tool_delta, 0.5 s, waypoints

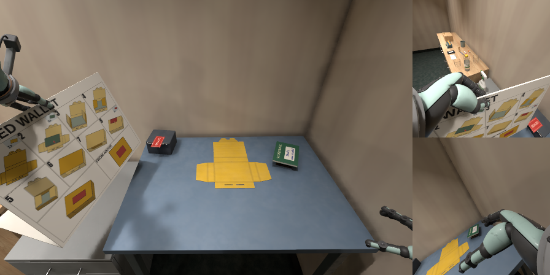R 347 388 213, -63 26 74, 75 -5 66, 81, tips 13 -10 103, 18 89 104, 3 90 105. L -406 218 443, 32 69 65, 95 -27 -19, 0, tips 12 -33 104, 17 -42 105, 1 -42 105. Base. Head 12 31. Camera 1418, -1 59 81, 100 2 0

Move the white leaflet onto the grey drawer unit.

R500499499500500500500 L492419581519509482500t507468482i499521488m502510494 B500500500
